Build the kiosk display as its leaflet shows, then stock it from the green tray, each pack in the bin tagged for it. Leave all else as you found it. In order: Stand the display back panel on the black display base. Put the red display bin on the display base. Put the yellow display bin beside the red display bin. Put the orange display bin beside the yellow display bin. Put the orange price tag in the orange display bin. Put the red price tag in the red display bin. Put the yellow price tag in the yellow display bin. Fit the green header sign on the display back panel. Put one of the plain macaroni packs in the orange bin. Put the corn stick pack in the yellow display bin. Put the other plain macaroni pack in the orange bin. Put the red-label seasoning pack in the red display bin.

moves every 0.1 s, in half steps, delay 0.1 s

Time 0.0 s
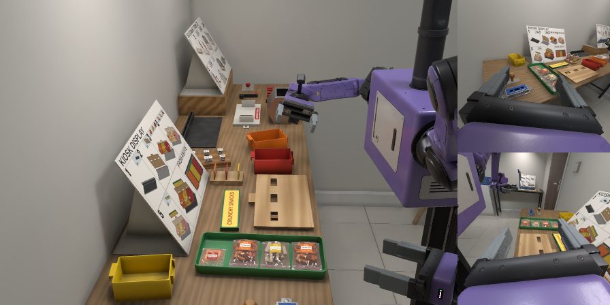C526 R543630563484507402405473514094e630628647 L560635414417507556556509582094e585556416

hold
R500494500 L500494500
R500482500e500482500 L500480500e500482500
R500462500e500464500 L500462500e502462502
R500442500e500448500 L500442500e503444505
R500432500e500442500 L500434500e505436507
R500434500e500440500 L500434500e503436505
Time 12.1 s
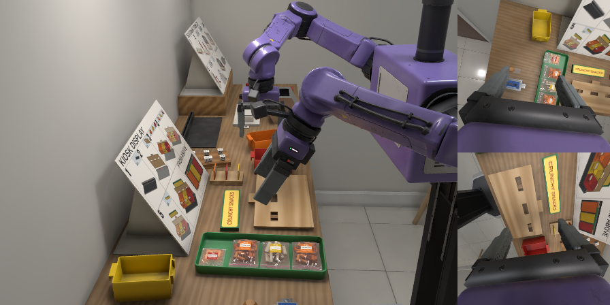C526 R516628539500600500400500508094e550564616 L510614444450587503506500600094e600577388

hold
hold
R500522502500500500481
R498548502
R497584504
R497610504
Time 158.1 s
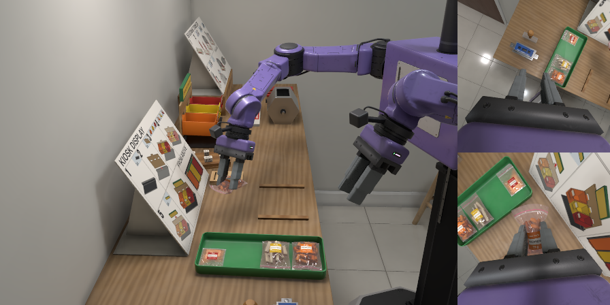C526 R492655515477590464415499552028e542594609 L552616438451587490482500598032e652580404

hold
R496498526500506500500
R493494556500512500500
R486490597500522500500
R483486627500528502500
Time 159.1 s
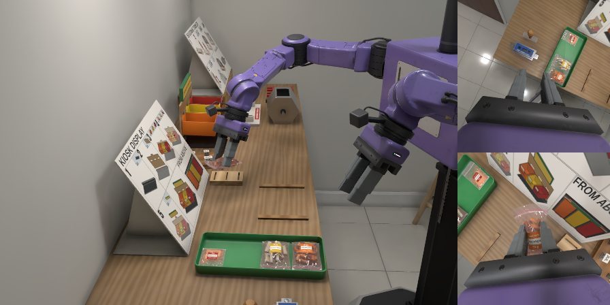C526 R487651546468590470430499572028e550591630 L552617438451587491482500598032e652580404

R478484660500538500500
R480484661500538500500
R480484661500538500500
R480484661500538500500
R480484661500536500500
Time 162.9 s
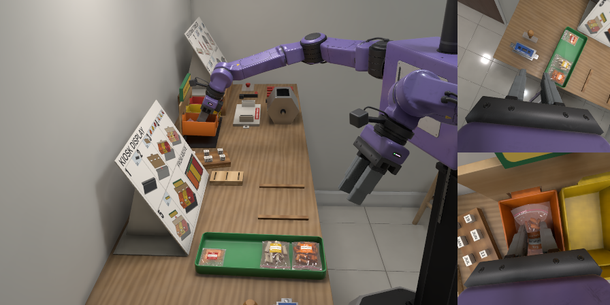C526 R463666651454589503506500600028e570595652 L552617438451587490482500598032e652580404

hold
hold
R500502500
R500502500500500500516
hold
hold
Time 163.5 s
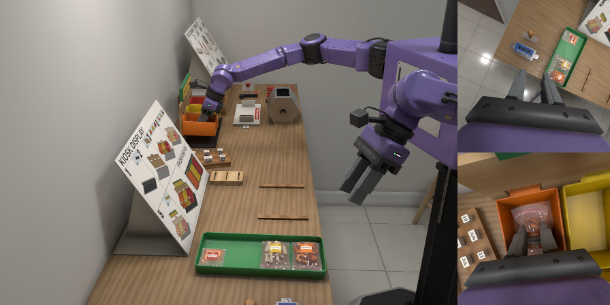C526 R463667651454589503506500600040e569596652 L552617438451587490482500598032e652580404

hold
R500486500
R502462500
R508432499
R518404499
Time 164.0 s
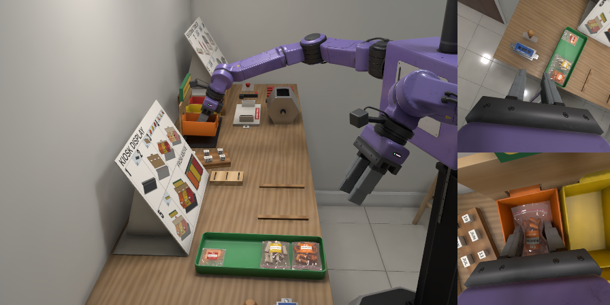C526 R463666651454589503506500600044e570596652 L552617438451587490482500598032e652580404

R527396498
R529402499
R523426498
hold
R506480499
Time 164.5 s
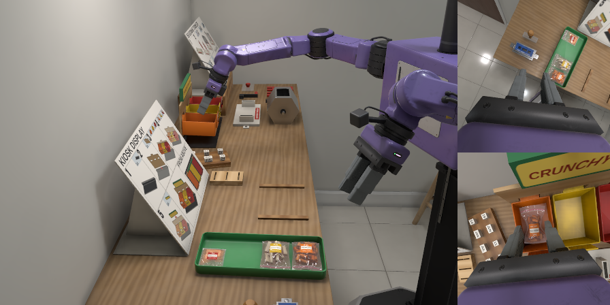C526 R468649650454589503506500600044e576592656 L552616438451587490482500598032e652580404

hold
R500496500
hold
hold
R506500475500494500516
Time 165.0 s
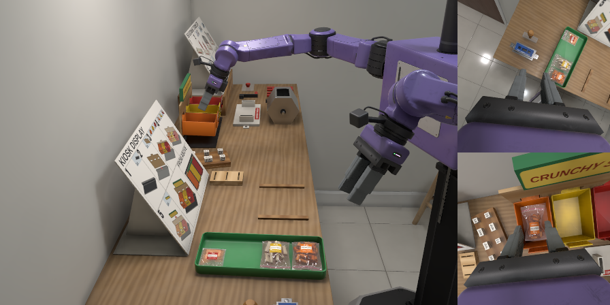C526 R468646650454589503506500600044e577591657 L552617438451587490482500598032e652580404

R515502448500488500500
R525504407500478500500
R534504378500470498500
R539504359500466498500
R541504349500464498500
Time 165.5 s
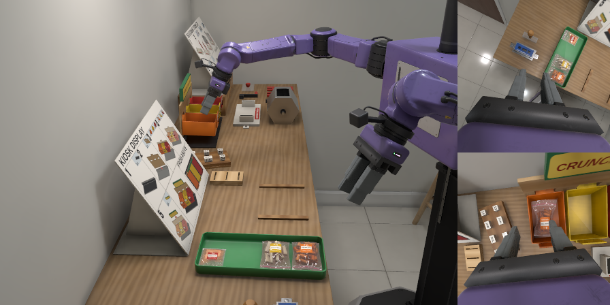C526 R471646640454589499498500600060e578591658 L552616438451587490482500598032e652580404

R544506345500462498500
R544506345500462498500
R544506345500462498500e478502488
R544504345500462498500e472502485
R546504343500462498500e465502480
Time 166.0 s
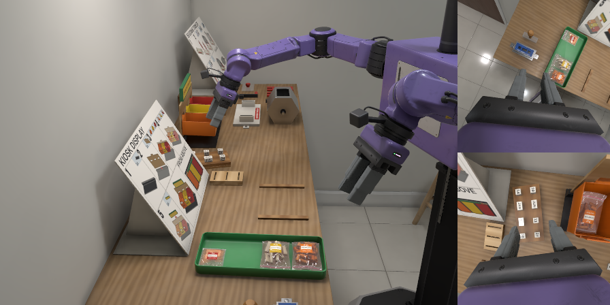C526 R479647611456589489474499597060e577591657 L552617438451587490482500598032e652580404

R546504345500462498500e458500473
R546506345498462498500
R546506345498462498500
R546506345498462498500
R546504345500462500500
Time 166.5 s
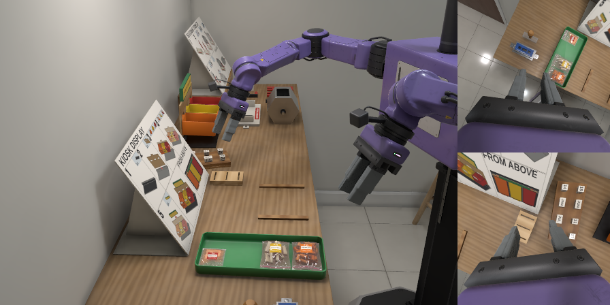C526 R487648582461590479451499587060e569591652 L552616438451587490482500598032e652580404

R546504345500462500500
R546504345500462500500
R545504347500462498500e435504426
R545504347500462498500
R545504347500462498500
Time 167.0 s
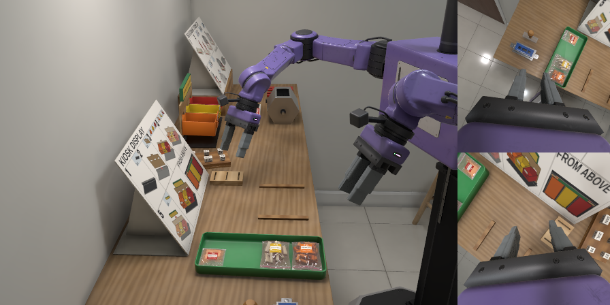C526 R496649553468590471431499573060e557590640 L552616438451587490482500598032e652580404

R547506348500462500500
R547504348500462500500
R547506348500462500500
R547504348500464498500
R547504348500464498500
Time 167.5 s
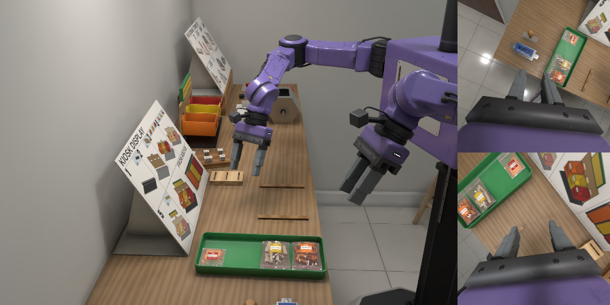C526 R505650524477591465416499553060e546591622 L552617438451587490482500598032e652579404

R547504348500464498500
R547504348498462500500
R547504348498462500500
R545506349498462500500
R544514355500464500500
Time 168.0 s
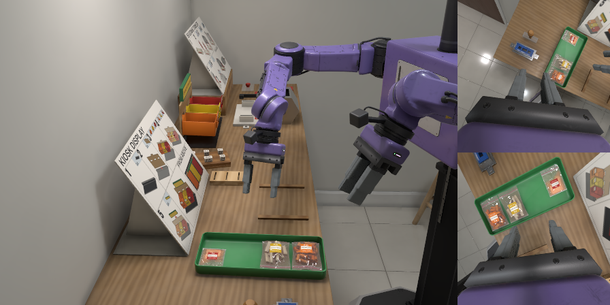C526 R513651496487591461405500532060e541591598 L552617438451587490482500598032e652579404

R540526369500468500500
R530540404500476500500
R518548442
R508540475
R501524494
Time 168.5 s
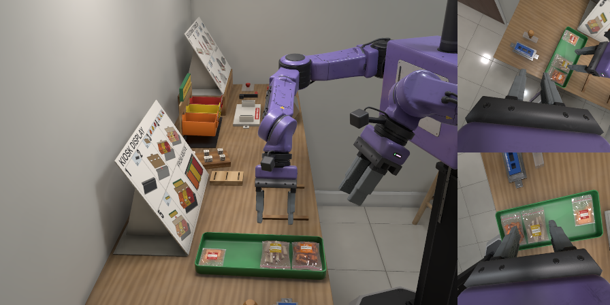C526 R521656473495591460401501512060e543595576 L552617438451587490482500598032e652579404

hold
hold
hold
hold
R498518502
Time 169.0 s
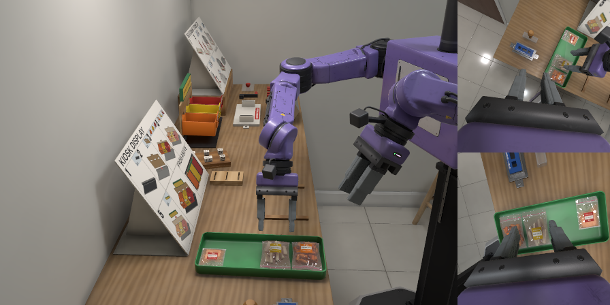C526 R521659472495591459401500512060e543597575 L552617438451587490482500598032e652579404

R498536502
R498562502
R498576502498502502500
R500584502
R500580500
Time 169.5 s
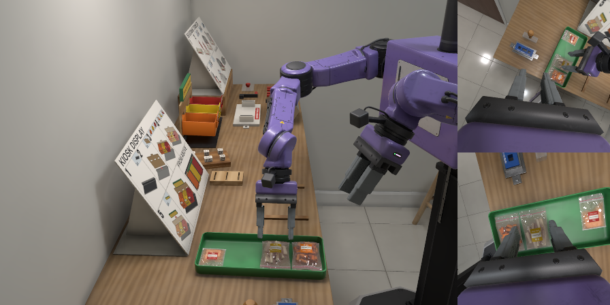C526 R521666472495591459401500512060e544601575 L552617438451587490482500598032e652579404

R500568500
R502554500
R500534500
hold
hold
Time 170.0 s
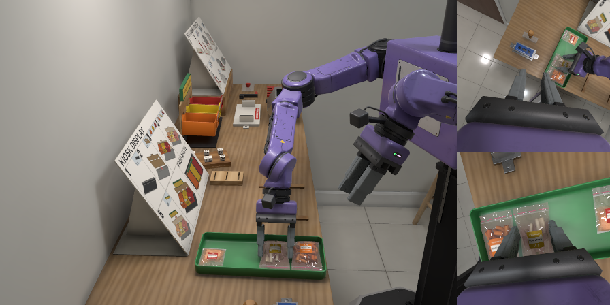C526 R521679472495591458401500513060e546607573 L552617438451587490482500598032e652579404

hold
R500504502500500500490
R500504502502500500490
R500502500500500500490
R500500500500500500494
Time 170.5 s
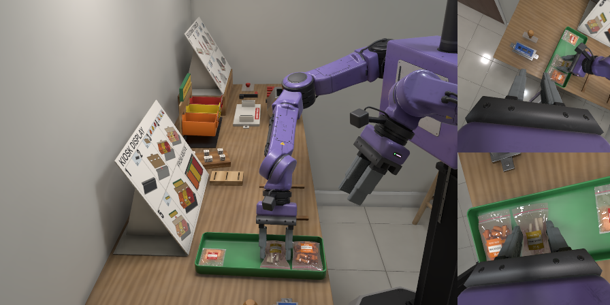C526 R521680472495591458401500513050e546608573 L552617438451587490482500598032e652579404

hold
hold
R498500500500500500490
R498500500500500500490
R500500500500500500492
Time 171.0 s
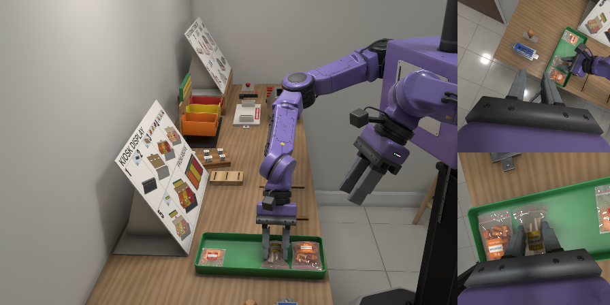C526 R521680472495591458401500512035e546608573 L552617438451587490482500598032e652579404

hold
hold
hold
R500500500500500500497
hold
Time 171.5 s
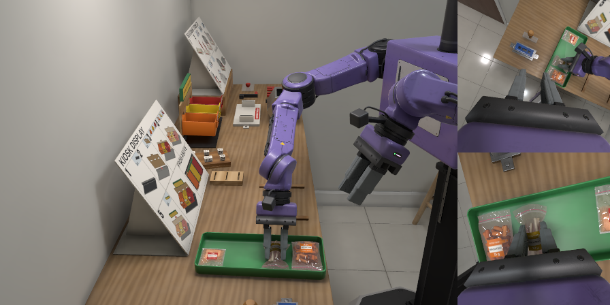C526 R521680472495591458401500512027e546608573 L552617438451587490482500598032e652579404

hold
hold
R500486500
R500468500e495490507
R500442502
R499420504500502500500
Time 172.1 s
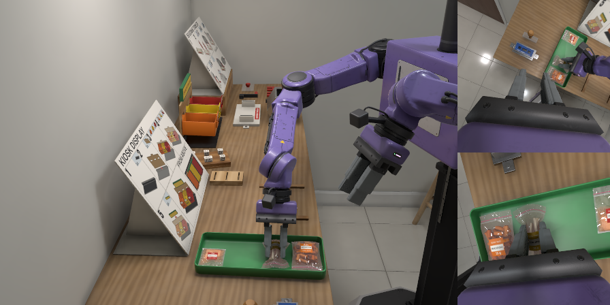C526 R521678472495591458401500513025e545607573 L552617438451587491482500598032e652579404

R495408517500508500500
R490404535500518500500
R482416558500530500500
R478430571500538500500
R478448571500536500500
